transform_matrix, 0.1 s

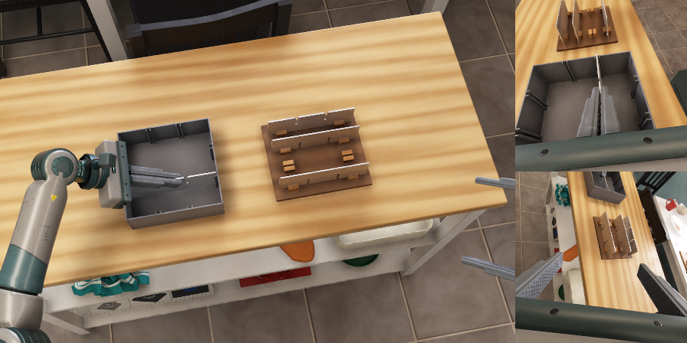R 467 -251 1131, 49 56 -67, 87 -26 42, 128. L 685 283 925, 5 -78 -63, -100 -6 0, 2. Base. Camera 222 156 2109, 36 -4 -93, -12 -99 0
right matrix: -0.058 0.872 0.485 0.467 0.788 -0.258 0.558 -0.251 0.612 0.415 -0.673 1.131; gripper: 0.128
left matrix: 0.039 -0.998 0.046 0.685 -0.626 -0.061 -0.777 0.283 0.779 0.002 -0.627 0.925; gripper: 0.002
base: 0.000 0.000 0.000

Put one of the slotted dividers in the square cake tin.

right matrix: -0.059 0.872 0.486 0.466 0.789 -0.258 0.558 -0.251 0.612 0.416 -0.673 1.131
left matrix: 0.040 -0.998 0.046 0.685 -0.627 -0.061 -0.776 0.283 0.778 0.002 -0.628 0.910; gripper: 0.000
